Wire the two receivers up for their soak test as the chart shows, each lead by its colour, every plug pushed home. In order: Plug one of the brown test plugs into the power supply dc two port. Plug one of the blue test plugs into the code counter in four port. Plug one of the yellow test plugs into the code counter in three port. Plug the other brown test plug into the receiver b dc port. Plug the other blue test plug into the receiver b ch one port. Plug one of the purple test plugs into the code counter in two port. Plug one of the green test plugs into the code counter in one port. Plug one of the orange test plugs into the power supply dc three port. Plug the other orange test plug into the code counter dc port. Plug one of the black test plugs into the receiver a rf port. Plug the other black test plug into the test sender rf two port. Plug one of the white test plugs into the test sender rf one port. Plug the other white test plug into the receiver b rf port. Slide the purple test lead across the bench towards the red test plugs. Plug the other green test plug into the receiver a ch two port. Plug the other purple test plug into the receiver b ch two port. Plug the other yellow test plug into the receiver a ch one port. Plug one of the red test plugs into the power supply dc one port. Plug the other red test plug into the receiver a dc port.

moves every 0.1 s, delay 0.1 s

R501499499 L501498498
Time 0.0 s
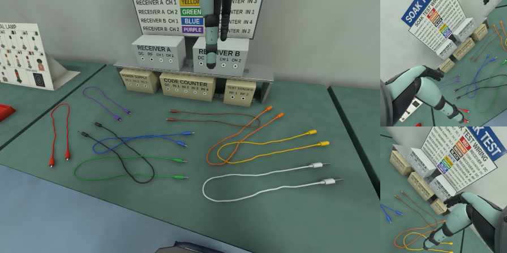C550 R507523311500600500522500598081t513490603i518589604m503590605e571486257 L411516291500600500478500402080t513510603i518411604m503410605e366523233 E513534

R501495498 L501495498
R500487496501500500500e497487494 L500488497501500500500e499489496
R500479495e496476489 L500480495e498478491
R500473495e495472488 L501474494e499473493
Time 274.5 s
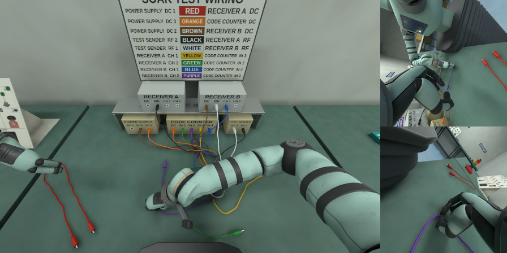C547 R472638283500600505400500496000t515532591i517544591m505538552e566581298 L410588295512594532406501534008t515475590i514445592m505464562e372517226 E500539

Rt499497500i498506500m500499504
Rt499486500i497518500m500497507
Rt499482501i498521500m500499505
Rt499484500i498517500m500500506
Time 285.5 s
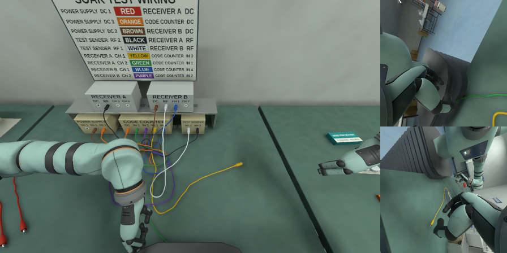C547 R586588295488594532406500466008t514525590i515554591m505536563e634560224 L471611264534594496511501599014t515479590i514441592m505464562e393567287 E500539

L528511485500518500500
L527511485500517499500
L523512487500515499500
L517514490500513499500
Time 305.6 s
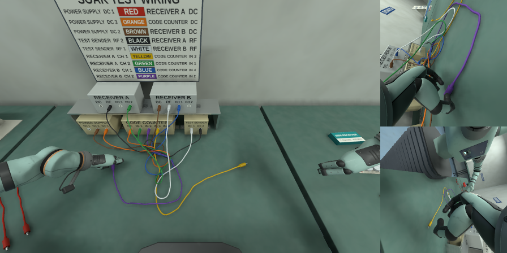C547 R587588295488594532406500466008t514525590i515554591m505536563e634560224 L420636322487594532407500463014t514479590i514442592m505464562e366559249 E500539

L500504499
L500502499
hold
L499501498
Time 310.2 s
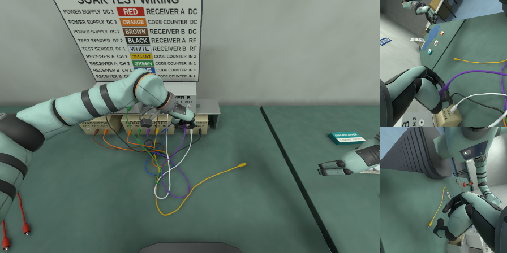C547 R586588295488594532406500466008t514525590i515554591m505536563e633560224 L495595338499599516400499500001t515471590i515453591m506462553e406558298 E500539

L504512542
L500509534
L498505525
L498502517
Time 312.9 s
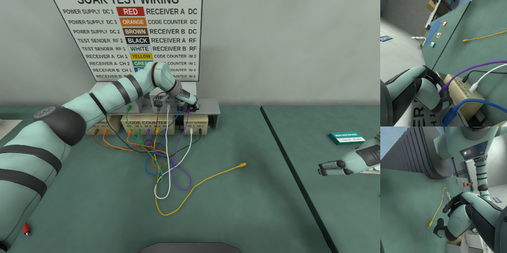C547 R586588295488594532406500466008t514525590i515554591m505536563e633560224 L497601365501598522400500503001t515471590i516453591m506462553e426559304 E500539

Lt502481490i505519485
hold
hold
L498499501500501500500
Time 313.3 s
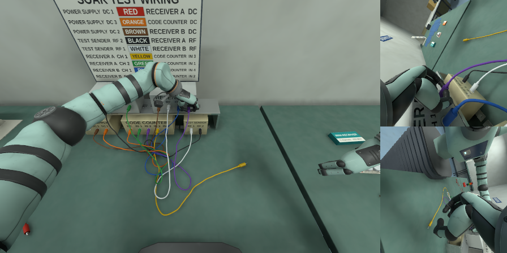C547 R586588295488594532406500466008t514525590i515554591m505536563e633560224 L497600366500597522400500503001t516471590i515453591m506462553e426559304 E500539

L498499503499503499500
L498499504499503499500
L498499505500503500500
L498499505500503500500
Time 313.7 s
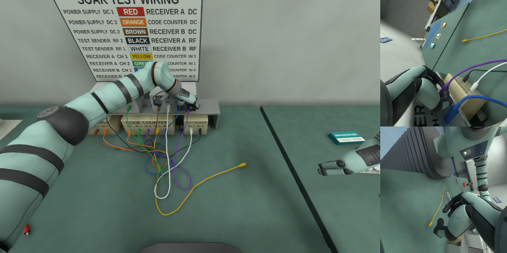C547 R586588295488594532406500466008t514525590i515554591m505536563e633560224 L496601367502598522400501506001t515471590i515453591m506462553e427559305 E500539

L498498505501503500500
L498499506501504500500
L498500507500504500500
L497499508
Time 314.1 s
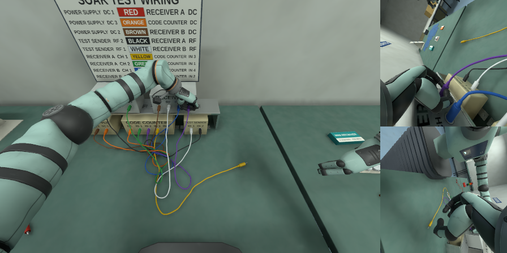C547 R586588295488594532406500466008t514525590i515554591m505536563e633560225 L497601369503598522401500512001t517471590i515453591m506462553e430558306 E500539

L497499508
Lt500481488i504519486
hold
hold
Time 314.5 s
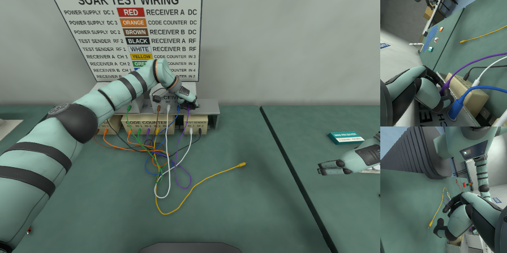C547 R586588296488594532406500466008t514525590i515554591m505536563e633560225 L496601370503598522401500514001t519471590i515452591m506462553e433558306 E500539

hold
hold
L497500502t499486492i503516490
L497499499t500495498i501506498
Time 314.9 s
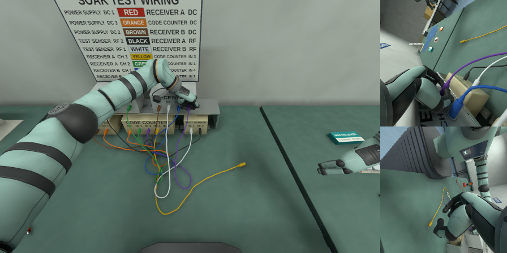C547 R586588296488594532406500466008t514525590i515554591m505536563e633560225 L496601370503597522401500514001t519470589i516452592m506462553e433558306 E500539

L498496490t500501500i500501500
L497490479t500501500i500499500
L495478468t501502500i500499499
L490467462500501500500t501502500i500498499
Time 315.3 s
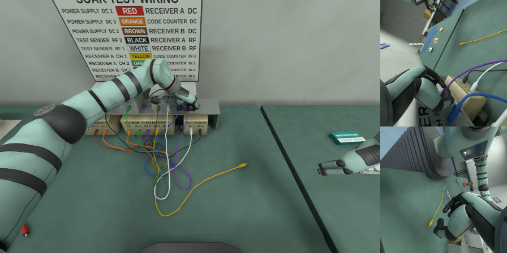C547 R586588295488594532406499466008t514525590i515554591m505536563e633560223 L496598363503597522401500513003t518472590i516451592m506462553e426558303 E500539

L478472461500502500500t498504500i499495499m500501504
L466484463500503499500t497502501i499495500m500502506
L458493467500504499500m500502506
L455497468500504500500t498501500m500500505
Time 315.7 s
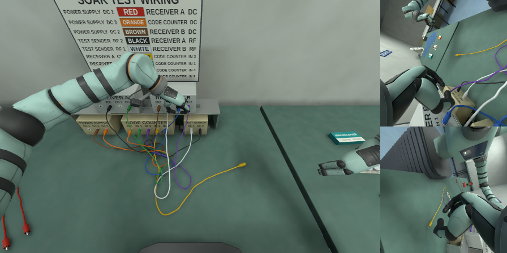C547 R586588295488594532406499466008t514525590i515554591m505536563e633560224 L485588348504597524401500516007t517475590i515447591m506464557e407554299 E500539

L454499467501503500500m500500504
L454498466501503500500t499501500
L455498467500504500500
L455499467500504500500
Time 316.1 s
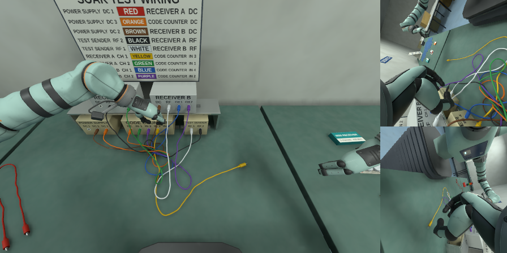C547 R587588295488594532406500466008t514525590i515554591m505536563e634560224 L468588335505596527402500520008t515475590i515446592m506464562e388554285 E500539

L455499468501503500500
L455499468501503499500
L455499467500504499500
L454499467500504500500
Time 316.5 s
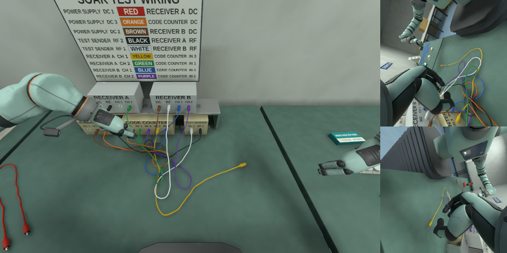C547 R587588295488594532406500466008t514525590i515554591m505536563e634560224 L446588320508595529403501525008t515476591i515446592m506464562e372549266 E500539

L454499467501503500500
L455499467501503500500
L456499467501504500500
L457499469501504500500
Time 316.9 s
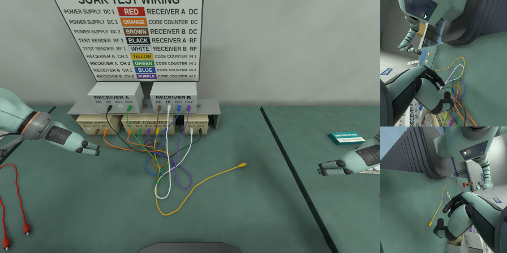C547 R587588295488594532406500466008t514525590i515554591m505536563e634560224 L426588306510595531405500530008t515476591i515446592m506464562e366534242 E500539

L461499472501503500500
L467498476
L480498486500501500500
L493499495
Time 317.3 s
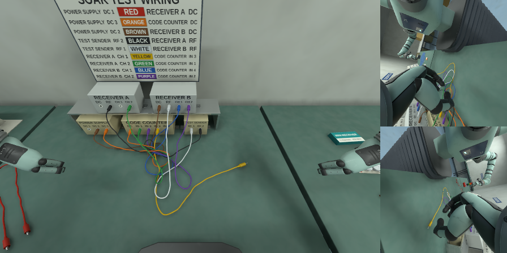C547 R586588295488594532406500466008t514525590i515554591m505536563e634560225 L412587296511594532406500533008t515476591i515446592m506464562e373514228 E500539

hold
hold
hold
hold
L501499498
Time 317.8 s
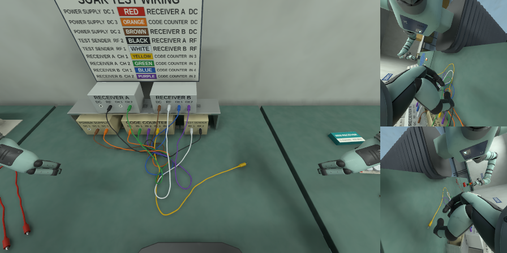C547 R587588295488594532406500466008t514525590i515554591m505536563e634560224 L410588295512594532406500533008t515476591i515446592m506464562e374513227 E500539

hold
hold
hold
B500503500
B500511500
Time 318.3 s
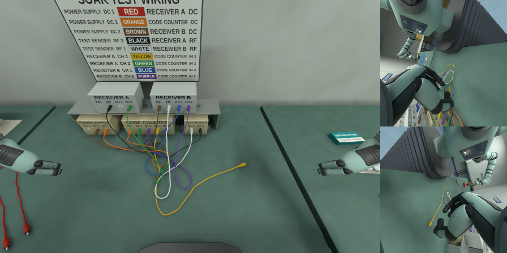C547 R587588295488594532406500466008t514525590i515554591m505536563e634560224 L410588294512594532406500533008t515476591i515446592m506464562e374513227 E500539

B500521500
B500532500
B500543500
B500551500
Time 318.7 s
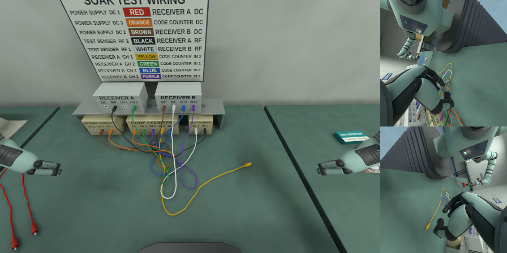C547 R585589295488594532406499466008t514525590i515554591m505536563e631560225 L409587294511594532406500533008t515476591i515446592m506464562e371513227 E500539

B500557500
B499561500
B499564500
B500564500
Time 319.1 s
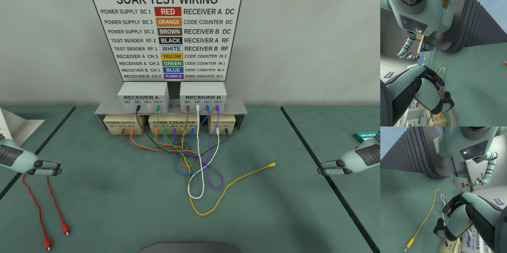C547 R586588295488594532406500466008t514525590i515554591m505536563e634560224 L410588294512594532406500533008t515476591i515446592m506464562e374513227 E500539

B500562500
B499557501
B500551501
B500543500
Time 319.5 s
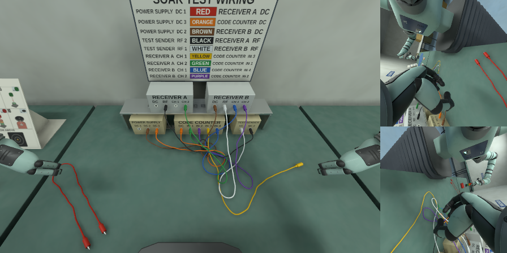C547 R587588295489594532406500466008t514525590i515554591m505536563e635560224 L411588294512594532406500533008t515476591i515446592m506464562e375513227 E500539

B500534500
B500523500
B500512500
hold
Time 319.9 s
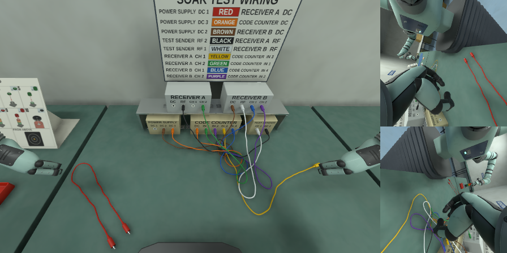C547 R587588295489594532406500466008t514525590i515554591m505536563e634560224 L411588294512594532406501533008t515476591i515446592m506464562e374513228 E500539

hold
hold
hold
hold
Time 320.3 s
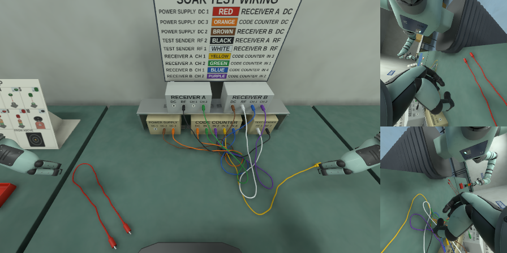C547 R586588295488594532406499466008t514525590i515554591m505536563e633560224 L410587294511594532406500533008t515476591i515446592m506464562e373513227 E500539

R503502502500505500500t500496500i499504500
R510506506500511500500
R514508508500514500500
R516510509500516500500
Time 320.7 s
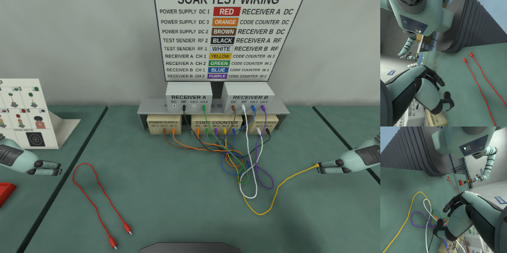C547 R589590297491594533403499474012t514522590i514557591m505536563e634562223 L410588294512594532406500533008t515476591i515446592m506464562e374513227 E500539

R516511510501517500500
R516510510501518499500
R516510510500518499500
R516510510500517499500
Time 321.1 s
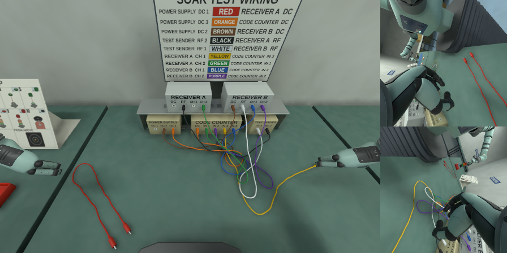C547 R596595302500594534400500500014t514521590i514558592m505536563e632566220 L410588294512594532406500533008t515476591i515446592m506464562e374513227 E500539

R516510510501517500500
R516510510501518500500
R516511510500518499500
R516510510500517499500
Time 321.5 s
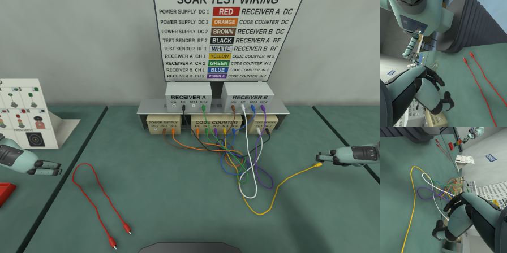C547 R604600307509594533404500527014t514521590i514558591m505536563e632570218 L410588294512594532406500533008t515476591i515446592m506464562e374513228 E500539

R516509511501517500500
R516510511501518500500
R516511510500518499500
R516510510500517499500
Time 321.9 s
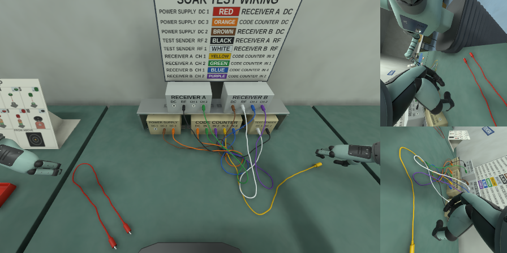C547 R612606312517594529414500552014t514521590i514558591m505536563e631572218 L410588294512594532406500533008t515476591i515446592m506464562e374513228 E500539

R516510511501517500500
R516510511501517500500
R516510511500518499500
R516511510500518499500
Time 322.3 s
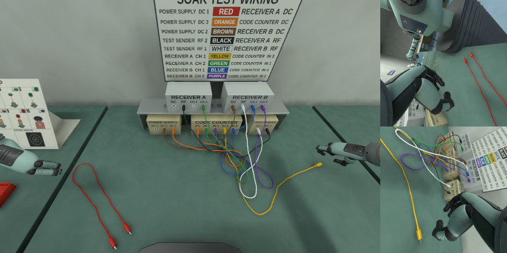C547 R619611317524594524431500572014t514521590i514558591m505536563e631573219 L410588294512594532406500533008t515476591i515446592m506464562e374513228 E500539

R515512510501517500500
R514513510501517500500
R511512508500516499500
R508512505500513499500e495514507
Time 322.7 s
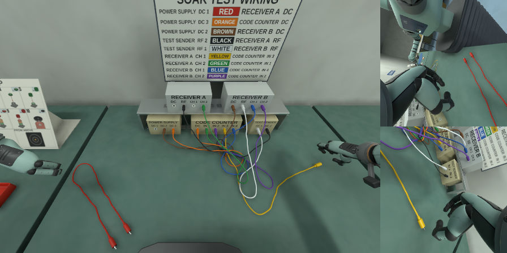C547 R626617322530594516453500588014t514521590i514558591m505536563e630576223 L410588294511594532406500533008t515476591i515446592m506464562e374513227 E500539

R504514503500508499500
R502514501500504500500
R501509499501502500500
R500504499
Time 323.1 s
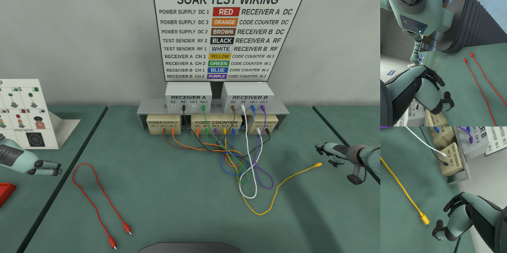C547 R629624324532594511466501594014t514521590i514558591m505536563e628581225 L410588294511594532406500533008t515476591i515446592m506464562e374513227 E500539

hold
hold
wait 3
R499498499
hold
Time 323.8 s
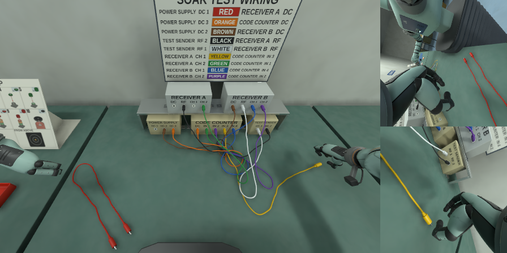C547 R629626324533594512466500594014t514521590i514558591m505536563e628582225 L410588294512594532406500533008t515476591i515446592m506464562e374513227 E500539

hold
R500498499
hold
R500500499
R501509500
R502517500
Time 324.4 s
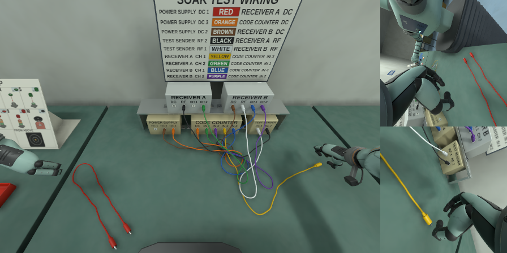C547 R629626324533594512466500594014t514521590i514558591m505536563e628582225 L410588294512594532406500533008t515476591i515446592m506464562e374513228 E500539

R501519500
R501518500
R501515499
R500510499
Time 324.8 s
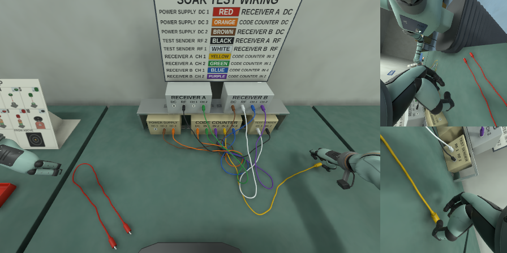C547 R630634324532594512466500594014t514521590i514558591m505536563e625587225 L410588294512594532406500533008t515476591i515446592m506464562e374513227 E500539

R499506499
R500504499
R500502499
R500501499
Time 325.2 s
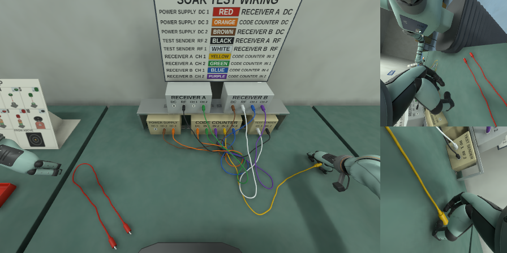C547 R630638324532594512466500594014t514521590i514558591m505536563e624589225 L410588294512594532406500533008t515476591i515446592m506464562e374513228 E500539

hold
hold
R500498499t500504501i500496501
R500497499
R501497499t500504500i500495500
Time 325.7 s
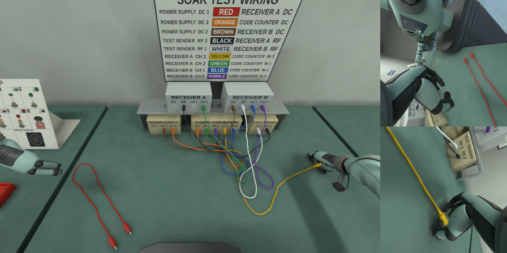C547 R630638324532594512466500594012t514522590i514557592m505536563e624589225 L410588295512594532406500533008t515476591i515446592m506464562e374513228 E500539

Rt501503500i501495500
Ri501495500
Rt500502500i500495500
Rt500502500i501495500
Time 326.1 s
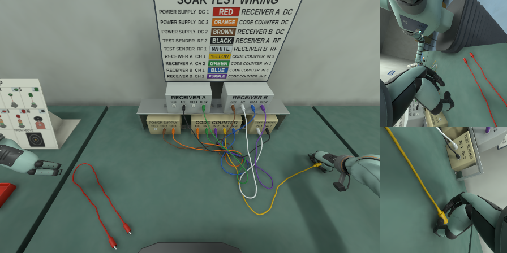C547 R630638324532594512466500594005t515526591i515551592m505536563e625589225 L410588294512594532406500533008t515476591i515446592m506464562e374513228 E500539

Rt500503500i501495500
R499496499t500499499i500499499
R500493499t500502498i500497498m500500498
R500490499t501505497i501495496m500500497
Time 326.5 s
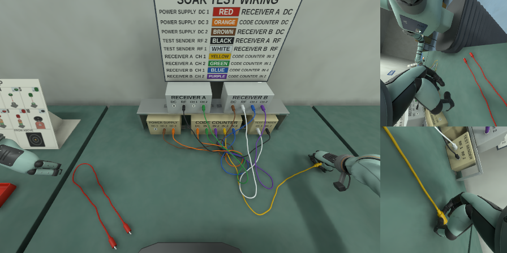C547 R630637324533594512466500594004t515526591i515549592m505536563e625588225 L410588294512594532406500533008t515476591i515446592m506464562e374513227 E500539

R500489499t501506497
R500492499t501507497i501493497m500500497
Rm500500497
hold
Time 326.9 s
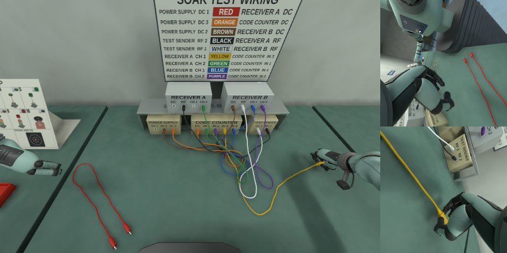C547 R630634324533594512466500594003t515527590i515548591m505537559e626586225 L410588294512594532406500533008t515476591i515446592m506464562e374513228 E500539

Rm500500497
R499497499t501509496i502492495
R494488496t501515492i503486491m500500497
R487478493500499500500t502520489i504482487
R479471490499498501500t502520488e506487493
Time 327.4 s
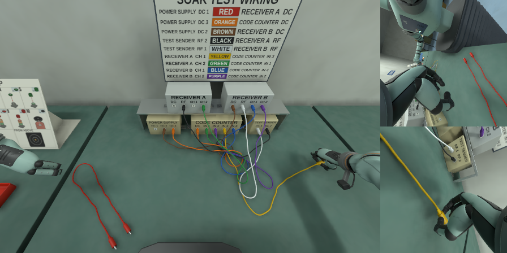C547 R629632323533594512466500594002t515527590i516548592m505537556e626585224 L410588294512594532406500533008t515476591i515446592m506464562e374513227 E500539

R473466488499496501500t503521488i504481486m500501498e506486494
R466467489499491501500i504481486e507482496
R460471491499487502500
R456475492499486503500
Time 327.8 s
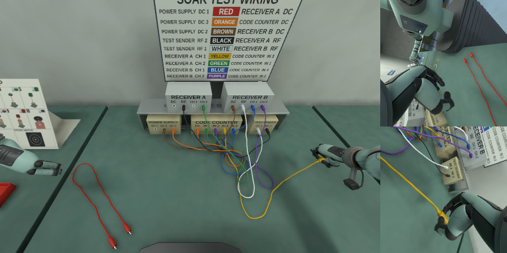C547 R617618319531594514459500591001t515528590i516547592m505537553e629579222 L410588294512594532406500533008t515476591i515446592m506464562e374513228 E500539

R453478493499486503500
R452480494498485502500
R451481494498485502500e503489519
R451481494499485503500e502492520
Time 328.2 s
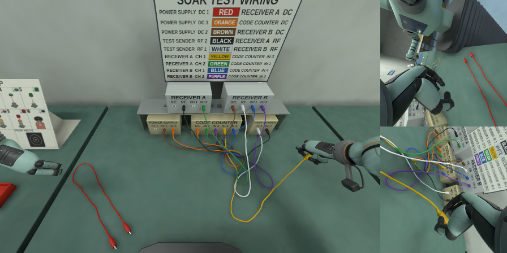C547 R596609317525595518440501580001t515529590i516547592m505538553e632571226 L410588295511594532406500533008t515476591i515446592m506464562e374513228 E500539

R451480494499485503500e501490525
R451480495498485502500e499490532
R451481496498485502500e496494536
R450483498498485503500e492501540
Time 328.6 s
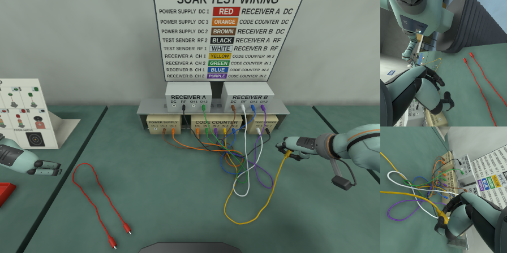C547 R577602314519596521426501567001t515529590i516547592m505538553e632567237 L410588294511594532406500533008t515476591i515446592m506464562e374512227 E500539

R449485501498485503500e487507546
R450487506498485502500e480512551
R450490511498484502500
R450493515498484502500
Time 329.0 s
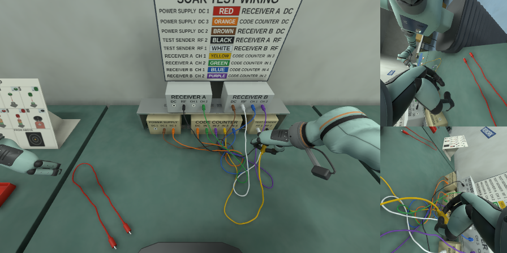C547 R555595315513597521413501549001t515529590i516547592m505538553e626569257 L410587294511594532406500533008t515476591i515446592m506464562e374512227 E500539

R450495518498485502500
R451496519498485501500
R452497519499485501500e457511541
R453498522499486502500e454510536
